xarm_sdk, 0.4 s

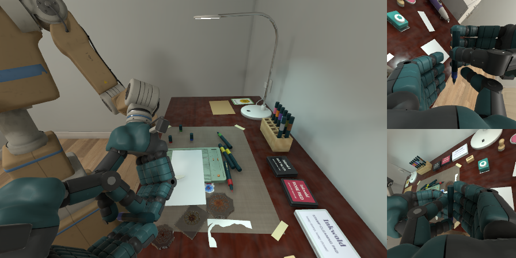R 711 141 207, 20 80 -56, 61 -55 -57, 10, tips 0 -21 179, 43 15 183, 14 15 183, -14 15 183, -43 15 183. L 662 156 174, 60 -55 -58, -18 -80 58, 40, tips 0 37 180, 43 -29 184, 14 -29 184, -14 -29 184, -43 -29 184. Camera 909 108 485, -63 58 -52, 69 73 -2
right.set_servo_cartesian([711.2, 140.7, 207.5, -134.6, -36.9, 16.4])
right.set_gripper_position(56)
right.move_thumb(0.0, -21.1, 179.4)
right.move_index(42.7, 15.0, 183.1)
right.move_middle(14.2, 15.0, 183.1)
right.move_ring(-14.2, 15.0, 183.1)
right.move_little(-42.7, 15.0, 183.1)
left.set_servo_cartesian([662.3, 156.1, 173.9, 134.9, -35.3, 17.6])
left.set_gripper_position(220)
left.move_thumb(0.0, 37.4, 180.1)
left.move_index(42.7, -28.9, 183.6)
left.move_middle(14.2, -28.9, 183.6)
left.move_ring(-14.2, -28.9, 183.6)
left.move_little(-42.7, -28.9, 183.6)

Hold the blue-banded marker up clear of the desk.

right.set_servo_cartesian([711.5, 140.4, 207.2, -134.6, -36.8, 16.4])
right.set_gripper_position(0)
right.move_thumb(0.0, -0.4, 170.7)
right.move_index(42.7, 5.5, 179.4)
right.move_middle(14.2, 5.5, 179.4)
right.move_ring(-14.2, 5.5, 179.4)
right.move_little(-42.7, 5.5, 179.4)
left.set_servo_cartesian([657.8, 158.9, 177.0, 134.9, -35.3, 17.6])
left.set_gripper_position(206)
left.move_thumb(0.0, 33.4, 180.1)
left.move_index(42.7, -29.9, 183.6)
left.move_middle(14.2, -29.9, 183.6)
left.move_ring(-14.2, -29.9, 183.6)
left.move_little(-42.7, -29.9, 183.6)
